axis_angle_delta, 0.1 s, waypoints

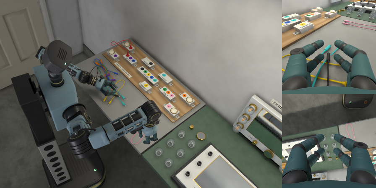R 322 -458 389, 0 0 -100, 0 100 0, 20, tips 19 -18 131, 19 18 131, -19 18 131, -19 -18 131. L 413 98 67, 70 -65 -30, -68 -73 0, 22, tips 19 19 131, 19 -19 131, -19 -19 131, -19 19 131. Base. Camera -66 -939 1500, 35 51 -79, 87 -48 7

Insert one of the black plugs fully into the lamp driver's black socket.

right position: 0.0 0.0 0.0; thumb: 0.0 0.0 0.0; index: 0.0 0.0 0.0; middle: 0.0 0.0 0.0; ring: 0.0 0.0 0.0
left position: 1.4 -1.3 -2.5; rotation: 0.70 0.69 -0.18 6.7; gripper: 2.2; thumb: 0.0 -0.1 0.0; index: 0.0 0.0 0.0; middle: 0.0 0.1 0.0; ring: 0.0 0.0 0.0
base: 0.0 0.0 0.0
